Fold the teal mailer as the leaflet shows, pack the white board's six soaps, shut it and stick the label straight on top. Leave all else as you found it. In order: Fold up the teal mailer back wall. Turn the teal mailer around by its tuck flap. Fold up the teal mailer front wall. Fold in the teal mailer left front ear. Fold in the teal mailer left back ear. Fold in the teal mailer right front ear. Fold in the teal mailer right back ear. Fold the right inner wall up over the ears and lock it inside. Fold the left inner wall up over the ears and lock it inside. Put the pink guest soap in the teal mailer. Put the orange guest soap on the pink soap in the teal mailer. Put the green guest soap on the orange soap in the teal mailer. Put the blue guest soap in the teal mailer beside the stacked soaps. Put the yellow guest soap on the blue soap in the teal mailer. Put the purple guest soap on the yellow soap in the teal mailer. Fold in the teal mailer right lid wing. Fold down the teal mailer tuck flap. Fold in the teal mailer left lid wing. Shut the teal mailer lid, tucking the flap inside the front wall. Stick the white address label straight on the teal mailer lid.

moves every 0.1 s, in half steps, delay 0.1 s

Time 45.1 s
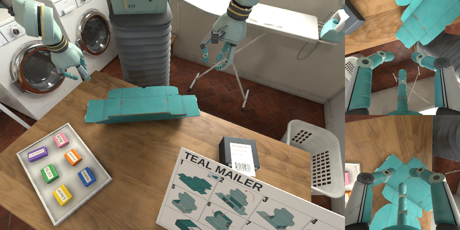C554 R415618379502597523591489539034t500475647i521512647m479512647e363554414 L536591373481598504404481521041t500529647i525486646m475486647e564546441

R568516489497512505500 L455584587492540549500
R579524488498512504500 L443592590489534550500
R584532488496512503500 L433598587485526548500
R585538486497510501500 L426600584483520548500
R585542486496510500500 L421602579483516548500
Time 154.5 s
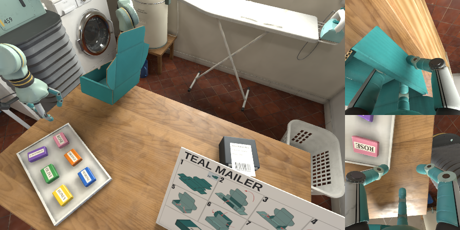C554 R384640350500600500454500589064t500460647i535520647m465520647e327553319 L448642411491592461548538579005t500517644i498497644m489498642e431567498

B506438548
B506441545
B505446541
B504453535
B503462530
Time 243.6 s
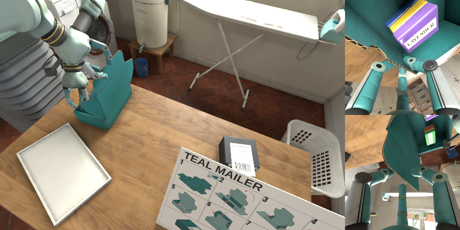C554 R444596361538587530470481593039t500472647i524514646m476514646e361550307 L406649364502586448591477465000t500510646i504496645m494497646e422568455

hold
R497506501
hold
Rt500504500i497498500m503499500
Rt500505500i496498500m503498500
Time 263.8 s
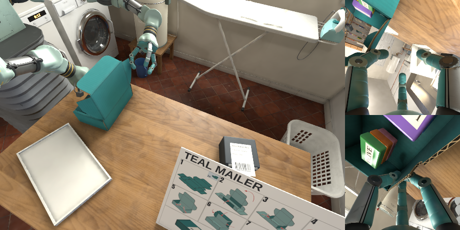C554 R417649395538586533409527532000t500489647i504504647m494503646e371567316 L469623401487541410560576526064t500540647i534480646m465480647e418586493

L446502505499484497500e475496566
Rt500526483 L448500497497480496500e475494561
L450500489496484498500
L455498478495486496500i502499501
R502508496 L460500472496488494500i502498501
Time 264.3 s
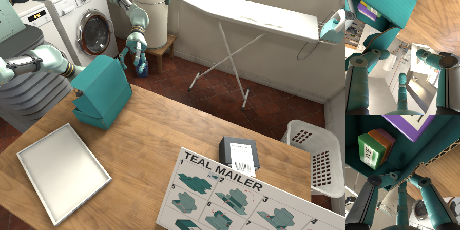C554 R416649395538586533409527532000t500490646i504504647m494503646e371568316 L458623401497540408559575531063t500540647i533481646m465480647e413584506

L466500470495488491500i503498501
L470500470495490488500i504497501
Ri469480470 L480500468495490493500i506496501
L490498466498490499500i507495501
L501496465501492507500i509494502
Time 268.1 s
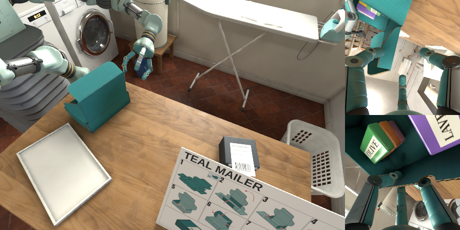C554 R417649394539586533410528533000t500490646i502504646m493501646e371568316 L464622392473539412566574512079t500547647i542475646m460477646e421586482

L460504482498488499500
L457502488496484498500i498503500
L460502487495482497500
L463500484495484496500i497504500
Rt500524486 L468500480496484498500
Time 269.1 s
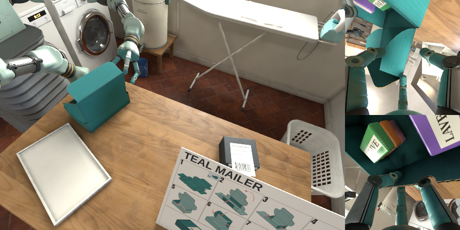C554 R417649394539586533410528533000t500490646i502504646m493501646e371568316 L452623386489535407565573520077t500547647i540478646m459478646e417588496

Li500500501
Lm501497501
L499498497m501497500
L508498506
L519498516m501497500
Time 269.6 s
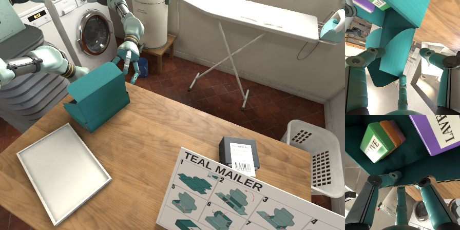C554 R417649394539586533410528533000t500490646i502504646m493501646e371568316 L452623386489535407565574520078t500547647i541477647m460476647e417588496

L527498527m500499500
Rt500524486 L532498531m499501500
R496510500 L535498533i498502499
R496506500t500517490i477484480m523489483 L535496533
R496502500t500505497i493495495m507497496 L538494532
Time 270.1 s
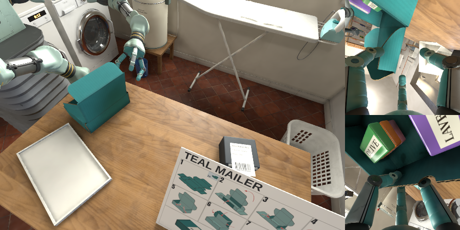C554 R417649394539586533410528533000t500490646i502504646m493500646e371568316 L459623393488536407565573520079t500547647i542476647m459476647e417589496

R496498498t500499500i501500500m499500500 L536490535498502495500t500495500i500500499m504503500
Rt500498500i502501500m499501500 L526480542490514475500i501499500
R496496498t500497500i503501500m498502500 L510470552479526452500t500495500m504503500
R495496502t500496500i505501500m497503500 L490464557473536433500t500496500m504502500
R493490501t500487500i518507500m490508500 L472460553467540426500t500492499i489506499m510505498
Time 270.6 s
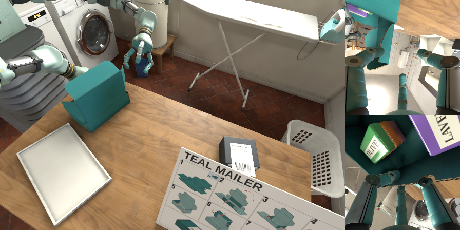C554 R417649394538586533410528533007t500485647i505507647m489502646e371567316 L465619402484529406582558504072t500541647i542476646m463479647e416591498

R492474503t500482500i526511499m485512501 L453462537465542421500t500498500i496502500m503501500
R491456500t500488500i519508500e496464500 L442466518462542419500i496502500
R484436497i509504500e489448495 L443474494464538429500i498501500
R475426488t500499500i502501501m495503500e480440486 L455484483470530443500i497501500
R456430472498502499500t500491500i508504500m490506499e467442468 L472492480481518466500
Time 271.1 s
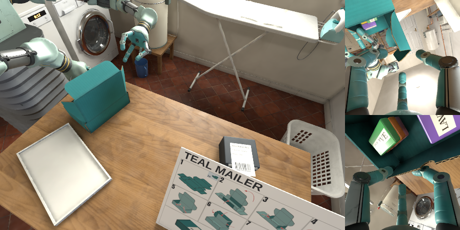C554 R415639394538586533410528533044t500470647i526515647m475514647e369559315 L454612406468516406595503469063t500539647i535480646m467481647e414595500

R439440452e454452453 L486496489
R423446429499504502500e434458430
R417448410502504505500e413462413
R418450389506502510500e385468395
R426456377512498512500e363482389
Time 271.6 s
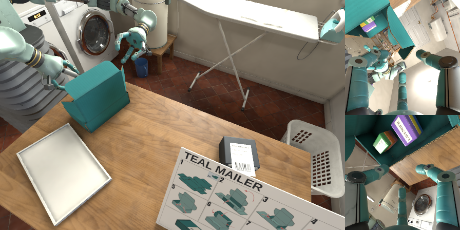C554 R399627379537587532410526535062t500461647i534519646m466519646e353549299 L453612405466515407594495465062t500539647i534480646m467481647e414596500

R442462365517496515500
R457470361524494514500
R477474360531490513500
R491480364537488511500e377592429
R512484366545488509500e413610451
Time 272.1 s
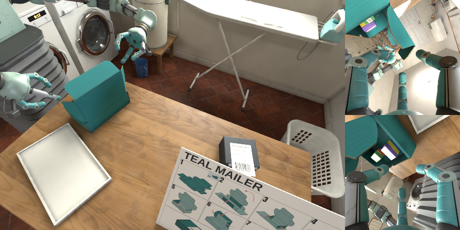C554 R390620349527582550407510534062t500461647i534519646m466519646e319557278 L453612405466515407594495465062t500539647i534480646m467481647e414596499

R526488364554486504500
R548490374560488496500
R566488392564492487500
R583484416566498479500
R599482444566504474500
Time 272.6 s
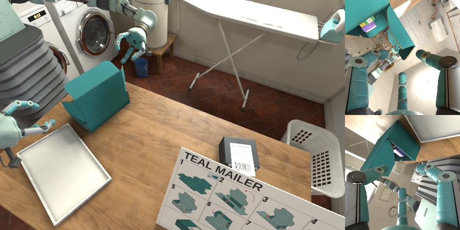C554 R401617323524551582404499529062t500461647i534519646m466519646e316576275 L453612405466515407594496465062t500539647i534480646m467481647e414596499

R601478471561510472500
R593478496548512475500
R571482510534512481500
R541488511519508489500
hold
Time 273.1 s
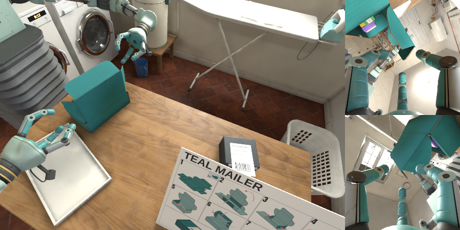C554 R420612320536516592407504536062t500461647i534519646m466519646e330589281 L453612405466515407594496465062t500539647i534480646m467481647e414596500

hold
hold
hold
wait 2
R497496505
R499496506
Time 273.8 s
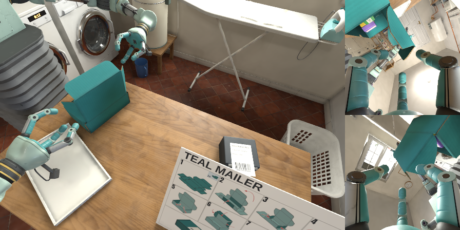C554 R420612320537515592407505537062t500461647i534519646m466519646e330590281 L453612405466515407594496465062t500539647i534480646m467481647e414596499

hold
hold
hold
hold
B499506493
B498519480
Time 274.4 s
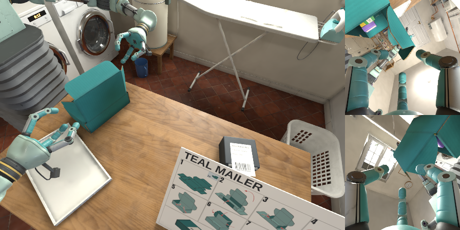C554 R420612320537514592407505537062t500461647i534519646m466519646e330589281 L453612404466515407594496465062t500539647i534480646m467481647e414596500

B497534463
B497547450
B497555442
R500496509 B496558438
B496556440
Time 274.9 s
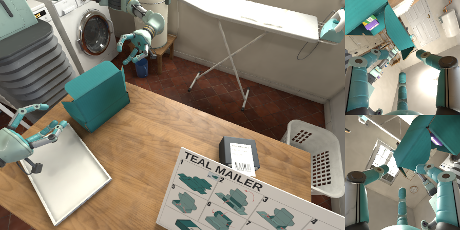C554 R409612325553515583415505553062t500461647i534519646m466519646e313589301 L456612402450514415586495449062t500539647i534480646m467481647e435596501

L495496493500500500500 B497549447
B498537459
B498523475
R494500495501500498500
hold
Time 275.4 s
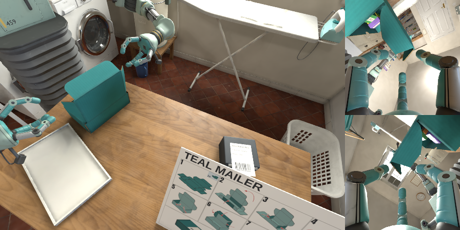C554 R402612328563515576423505563062t500461647i534519646m466519646e303590317 L458612398439514422579496438062t500539647i534480646m467481647e450596500

hold
hold
hold
hold
L500498504
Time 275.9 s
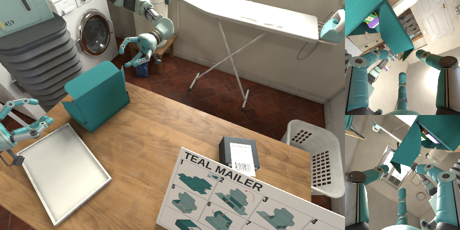C554 R401612328563514576423505563062t500461647i534519646m466519646e303590317 L458612398440514421579496439062t500539647i534480646m467481647e449596500

hold
hold
R528494520506500510500 L501494485507500508500
R557492539514500518500 L504492469513500515500
R567492550511498519500 L495492460515502514500
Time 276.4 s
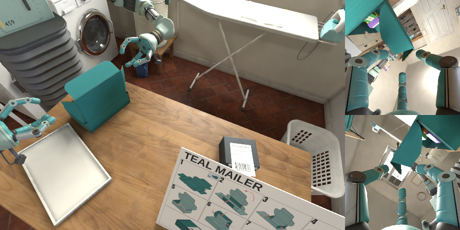C554 R406612330562515577422499563062t500461647i534519646m466519646e307589317 L458612396439515422579501439062t500539647i534480646m467481647e450596497

R550496544503498512500 L485494462511504505500
R531494537496496507500 L475496465507506499500
R521494535494496504500 L470494470506506496500
R520494532494496504500 L470494470506504496500
R520496532494496504500 L474496472506504496500i501500501m499500500
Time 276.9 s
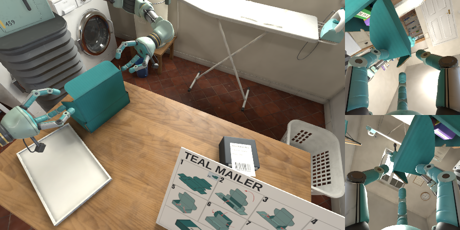C554 R414611339559519578421494561062t500461647i534519646m466519646e314588319 L454611388436519425577506436062t500539647i534480646m467481647e450594490

R521496530496496505500 L477498473504504495500
R518498527493496505500t500502500i498499500m502499500 L478498476505504494500t500498500i498502501m501501500
R513500524485496508500t500504499i495497499m505498499 L478498481511504486500t500496499i496503499m505503499
R506502523474496512500t500510497i488493497m512493497 L479500488519504476500t500491498i490506497m511506497
R501502521463496516500t500517495i480488493m521488493 L479502492525504468500t500485496i482511494m519511494
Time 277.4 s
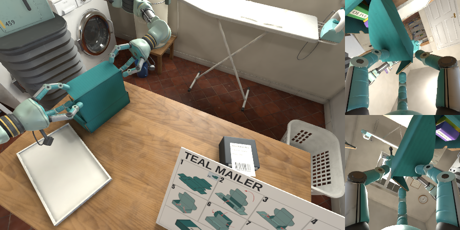C554 R418612344555529578419495559053t500465646i530517646m470517645e318584319 L450612383436530429575505434054t500535646i531482646m471483646e451590486

R498504521458498517500t500516495i480489492m520489493 L479502497528502465500t500487496i483510494
R497506521456502516500t500508498i491495497m510495497 L479504498527498464500t500490498i487508496m512507496
R494508522455506514500t500504500i500499502m502499501e502430501 L479506501524494460500t500508503i508496504m489494504
R493510523454508511500t500501502i506501505m496501504e496428503 L477508502520490459500t500512505i512493506m485491506
R490512524452510508500t500499502i505502504m496502503e494430504 L476512504517490455500i515493506m483490506
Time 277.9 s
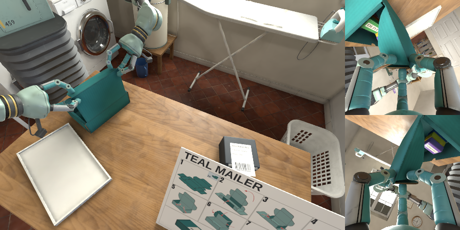C554 R418614347551559563421505561027t500477644i517510643m482511643e318569319 L446615383450560437576495435042t500530646i524486646m476486646e452578487

R483516525458508495500t500497502i504502502m496502502e479456498 L472512511504492460500t500503501i510495503m495497501
R473518527466504483500t500497501i503502501m498502501e463478493 L471514519490496462500t500499499m501501499
R465524530470502470500i503502501m498502501e452494490 L466518528477498464500t500498499i502499500
R463526531470500465500t500499501i503502501m499502501 L464520529471498464500i499500500
R463530531468500460500t500499501i503502501 L461524530469500463500i497501499
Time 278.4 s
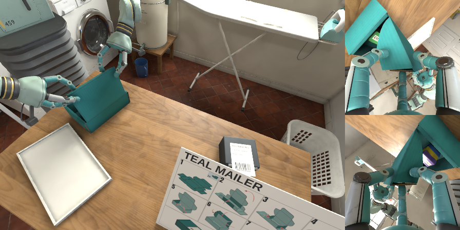C554 R413618352562566542426532559040t500472646i523513645m474514646e308562318 L440619387473566430574468440054t500532647i534481648m471484647e452574498

R463532531470500461500e471480499 L462528528469500463500i496501499
R468532533477496469500e476514495 L469524523476500468500i495501499m501500500
R477526524483498476500m502501500e466560488 L477518515480500477500i494501499
R483520516485500481500i500501500m500501500e469584487 L483516512485502481500i493502499m502500500
R485516508486502482500t500501499 L484514510486502484500i493502499
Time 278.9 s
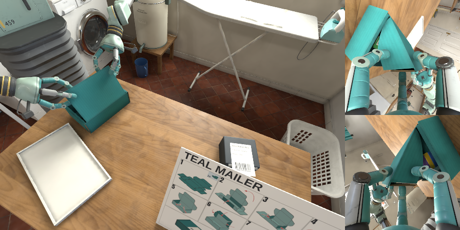C554 R407624357576557532435558550044t500469647i526515646m473515646e300567316 L435624391486557419563442449052t500532647i531482647m471483647e451578508

R490510506491502487500 L488506507490500488500i494502498m502501500
L491506505495500493500i494502498
hold
L498498499i496502499
Rt500502500i500500501
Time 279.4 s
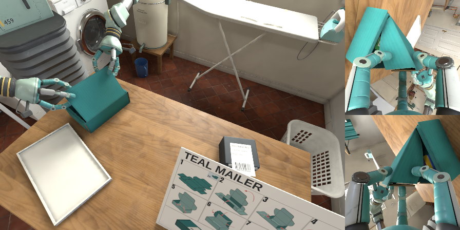C554 R406625358579554529439563548046t500469647i526515646m473515646e297574315 L434625392489554416560436451048t500532647i528484646m472484647e450580510

R497500501498500499500 L498498499m502500500
R492508503482492505500 L492506503509508487500
R484518506463480511500 L485516508520520468500
R480522508447472521500 L481522511532526453500
R483524507440474526500e568418515 L484524510541526449500e510434434
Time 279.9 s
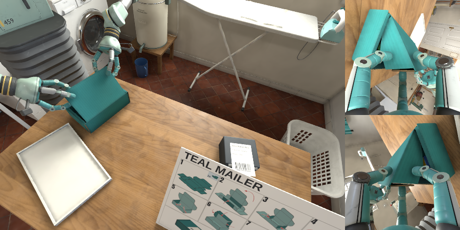C554 R404627358573563526432567531047t500468647i526516647m472515646e300568316 L432628393491563423545434440047t500532646i526484646m472484647e451576506

R488524510436478531500 L486522506546520447500i498501500e507426412
R493522510435484533500 L490520506547516445500i500500501e502418401
R494520508443492526500i500500499 L493518505537508451500i502499501e497438410
R493518505457496515500 L495516506524504460500i503499500m503500499
R494512504475500506500m502499500 L496510505511500477500i502499500
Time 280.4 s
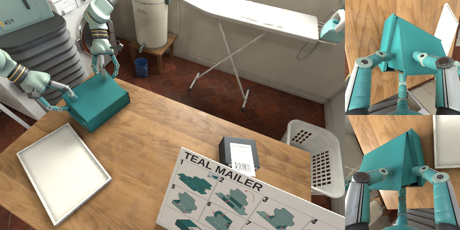C554 R402633359557582501418556494047t500469647i526515646m471516646e318553321 L430633395511583445513444418048t500532647i526484647m471484647e451562488

R496506503488500501500 L496504503
hold
L497498501501500498500m503501499
hold
Lt500499500
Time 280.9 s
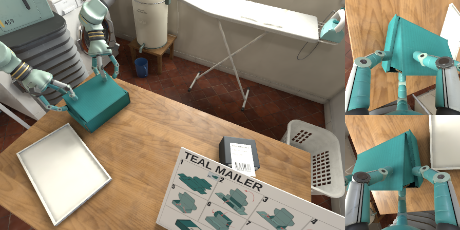C554 R402634359556583497417556491047t500469647i526515646m471516647e320552322 L430634395516583446510445417048t500532647i527484646m472483647e451561486

hold
R495502502498498513500 L496500503511506501500
R488504503496492527500e526470515 L495502506525514503500
R483504503493486546500e548456530 L495502511545520504500
R481502502493482561500e569450545 L493500514562520506500m502502500
R485506504497488565500e583460554 L493504510566512510500
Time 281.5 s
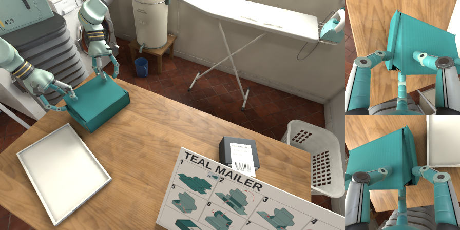C554 R399635359541591497409540485047t500467647i526515646m472515647e327546327 L430635397511591461504460408048t500532647i527484646m473484646e448552477

R492510507503498562500t500501499i502501500m500501500 L491510505559502516500m499500500
R496520509507506550500 L491518500545494517500
R497524510505508536500 L491522500533492514500m498499500
R496522507503506521500 L495522502521494508500
R496514505 L496514503
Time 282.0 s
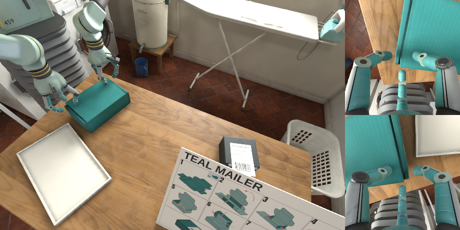C554 R397639360503600500401503485048t500468646i528516646m473516647e341545334 L428639398501600498505498400047t500532647i527484646m473484646e443550461

R496478503 L496478503
R497436501 L496434503
R499400502 L497398501
R498390504 L498390504
R498416504 L497416501
